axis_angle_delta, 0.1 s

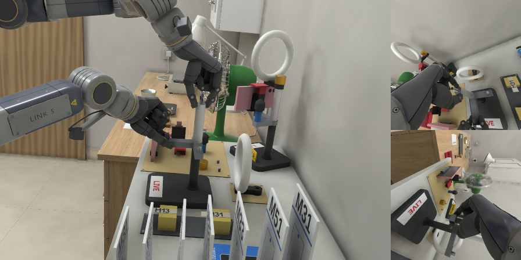R 547 83 133, 73 22 -65, -29 96 0, 7, tips 16 32 125, 16 61 126, 7 45 62, -10 43 56, -22 41 51. L 614 102 230, 0 1 -100, -84 -55 0, 6, tips 15 -31 124, 16 -61 125, 6 -43 71, -10 -40 63, -21 -39 57. Camera 734 -658 453, -15 92 -35, 98 20 9

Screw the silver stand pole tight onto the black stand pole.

right position: 0.0 0.0 0.0; gripper: 0.0; thumb: 0.0 1.3 -0.4; index: 0.2 -1.2 -0.4; middle: 0.0 0.0 0.0; ring: 0.0 0.0 0.0; little: 0.0 0.0 0.0
left position: 0.0 0.0 0.0; rotation: -0.04 -0.01 -1.00 6.2; gripper: 0.0; thumb: 0.5 -3.9 -2.1; index: 0.7 3.7 -2.2; middle: 0.0 0.0 -0.2; ring: 0.0 0.0 -0.2; little: 0.0 0.0 -0.2
